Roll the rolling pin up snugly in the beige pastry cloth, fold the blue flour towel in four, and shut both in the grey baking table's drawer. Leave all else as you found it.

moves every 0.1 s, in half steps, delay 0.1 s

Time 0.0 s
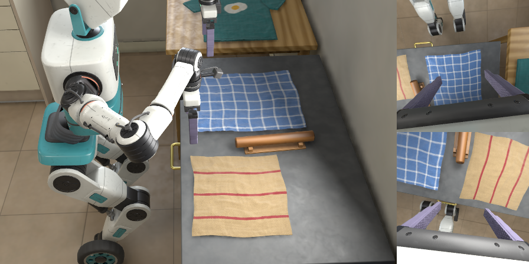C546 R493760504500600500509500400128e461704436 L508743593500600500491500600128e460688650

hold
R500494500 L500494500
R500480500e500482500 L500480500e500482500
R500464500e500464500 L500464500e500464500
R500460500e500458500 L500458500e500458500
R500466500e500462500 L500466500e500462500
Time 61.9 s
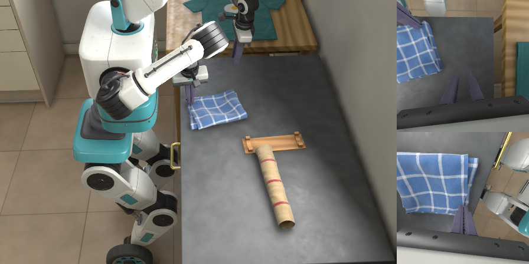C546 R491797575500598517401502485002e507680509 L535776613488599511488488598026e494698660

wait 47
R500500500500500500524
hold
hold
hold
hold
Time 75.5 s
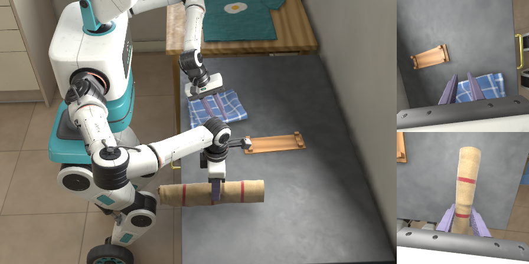C546 R508782454500600500501500400041e445702415 L515786538537592490407537498029e491701616

B435500499
B437500500
B440500500
B446500500
B453500499
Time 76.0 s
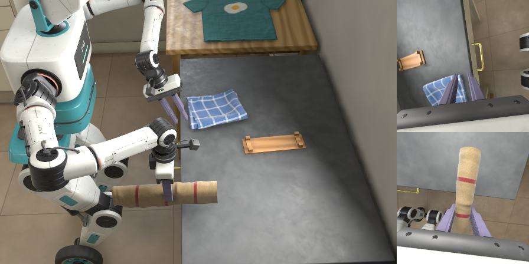C546 R472782454501600500500500400041e409702414 L479786538537592490407538499029e456701616

R502500500500500502500 B462500499
B472500500
B483500500
hold
hold
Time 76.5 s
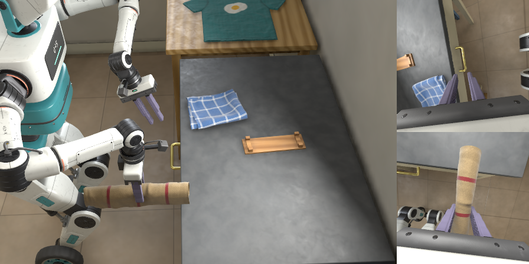C546 R453782454500600500500500400041e390702414 L460786537538592490407538499029e436701615

hold
hold
hold
hold
L502504498
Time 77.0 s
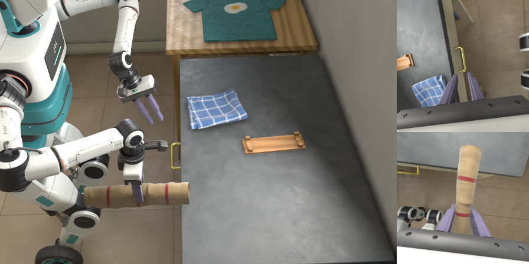C546 R453782454500600500500500400041e391702414 L461786537537592490407537499029e437701615

L506524489
L515550478
L521572466
L524582462
L525580464
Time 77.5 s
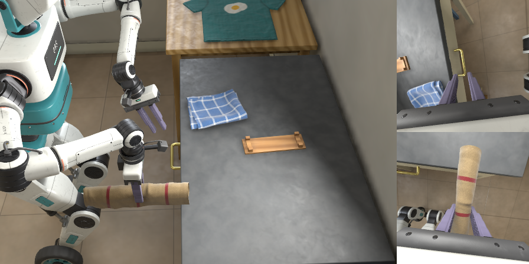C546 R453782453500600500500500400041e390702414 L464796533537592491407537499029e438707610

L524572470
L519558481
L517546489498500500500
L515542494
L515540494
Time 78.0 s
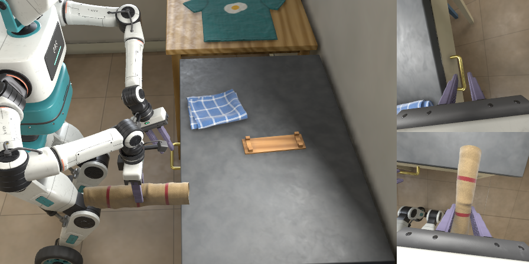C546 R453782453500600500500500400041e390702414 L469814526537592491407537498029e438720600

L516540496
L516536498
L510522498
hold
hold
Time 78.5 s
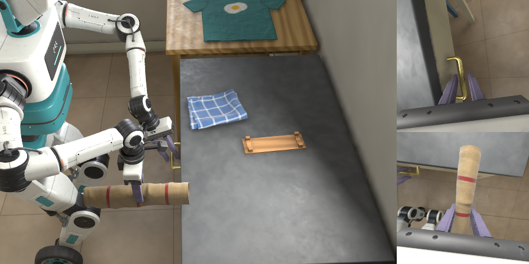C546 R453782454500600500500500400041e390702414 L473824525537593490407537498029e437727597

L498498500500500500471
hold
L500500500
hold
hold
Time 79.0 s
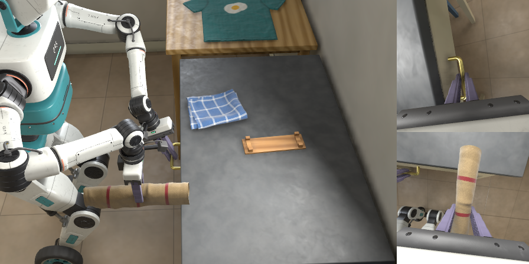C546 R453782453500600500500500400041e390702414 L474823525537592490407537498012e437727597

hold
hold
hold
R502502502502520500500 L474502500
R506506501504542497500 L449502500e502492498
R506506501503550495500 L417504499502504510500
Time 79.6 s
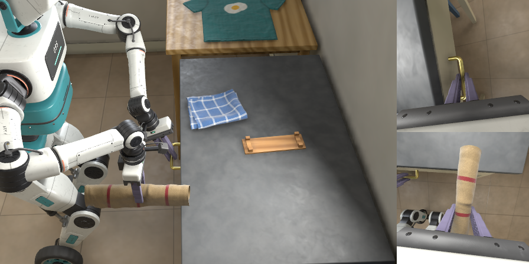C546 R454783454500600501489501401041e390702414 L473823525539592490408538497012e437727598

R502504502503550495500 L396504498501504520500
R505504503503552495500 L384504498502504526500
R507506503504552497500 L378506498502504528500
R506506501504552497500 L374506499502504528500
R506506501503552495500 L374506499503504530500
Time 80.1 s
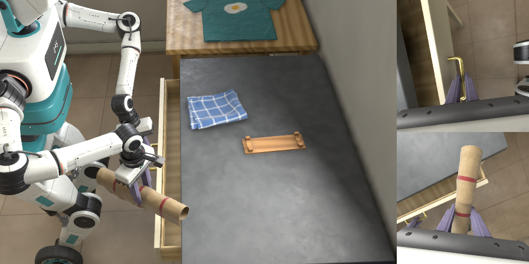C546 R456785454504600503444505418040e389704413 L449823524525596489403525496012e437726599

R504506501503552495500e496500499 L374508499503504530500
R504506501505552495500 L372508499503504530500e497514492
R506506501505550495500 L370508500503504530500e497514490
R506506499504550497500 L372508499503504530500
R506506501504552497500 L377508501501504530500
